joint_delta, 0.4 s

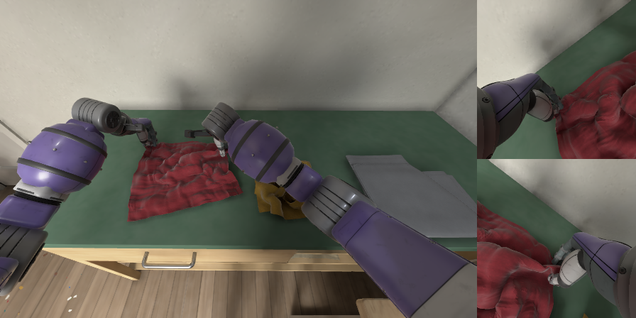R joints 75 2 -54 76 11 -83 52, 599 53 157, 0 0 -100, 100 -1 0, 22, tips 15 29 124, 21 65 125, 4 66 125, -12 65 122. L joints 61 38 -23 86 37 -71 15, 612 306 167, 0 0 -100, -100 1 0, 0, tips 15 -53 119, 24 -53 124, 5 -58 125, -13 -53 122. Torso joints 433. Base. Head 0 49. Camera 164 0 605, 66 0 -75, 0 -100 0

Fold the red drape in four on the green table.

R500500500500500500500478t502521493i500488496m500493498r500496500 Lt504486492i496513495m500509496 B500500500
